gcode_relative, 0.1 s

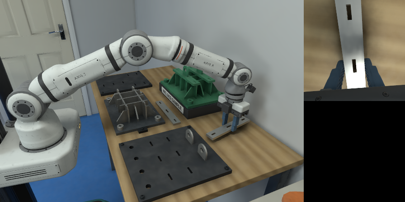R 779 -82 18, 0 0 -100, 34 -94 0, 36. Base. Camera 337 -709 527, 17 86 -48, 98 -22 -3

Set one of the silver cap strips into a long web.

G91 G1 X-6.0 Y4.8 Z9.5 A0.2 B-0.2 C-1.9 S25.8
